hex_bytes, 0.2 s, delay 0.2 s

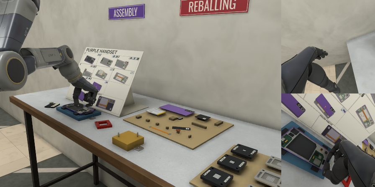R -226 297 881, -6 99 -11, 71 12 69, 4, tips 18 33 107, 18 59 108, 6 45 62, -10 42 56, -22 42 51. L -609 -111 1266, 0 100 0, -40 0 -92, 96, tips 15 12 123, 21 -106 124, 4 -106 125, -13 -107 122, -28 -104 102. Base. Camera 335, 0 25 97, 100 -1 0

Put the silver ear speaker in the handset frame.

800800800800800800FFF8008008008008008008008008008008008008008008007FF8047FE800800800000800800800800800800800800800800800800800800800800800800
